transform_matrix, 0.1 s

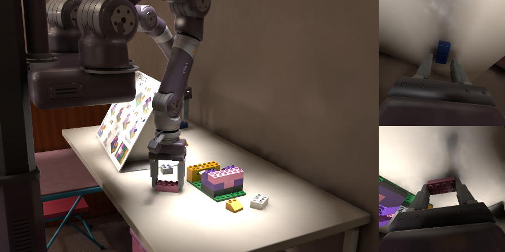R 234 -136 22, 1 0 -100, -78 62 -1, 62. L 558 404 59, 5 2 -100, -26 96 0, 45. Base. Camera -232 -1086 481, 47 84 -27, 88 -48 2
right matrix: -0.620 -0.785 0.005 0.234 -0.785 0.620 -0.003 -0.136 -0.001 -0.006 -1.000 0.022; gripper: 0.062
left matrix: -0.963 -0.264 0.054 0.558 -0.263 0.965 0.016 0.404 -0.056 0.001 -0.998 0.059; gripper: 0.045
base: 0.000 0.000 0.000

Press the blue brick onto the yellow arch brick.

right matrix: -0.619 -0.785 0.004 0.234 -0.785 0.619 0.000 -0.136 -0.002 -0.003 -1.000 0.022; gripper: 0.053
left matrix: -0.963 -0.264 0.054 0.558 -0.263 0.965 0.015 0.404 -0.056 0.001 -0.998 0.059
